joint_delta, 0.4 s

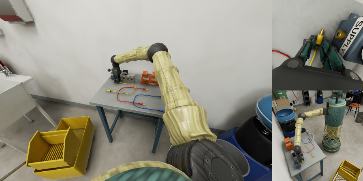R joints 109 38 39 60 -54 -64 -30, 941 -483 27, 4 3 -100, 61 -80 0, 28. Torso joints 618. Base. Head -40 39. Camera 117 -56 628, 60 -50 -63, -64 -77 0

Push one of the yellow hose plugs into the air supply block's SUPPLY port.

R494499497500499511500500 B500500500
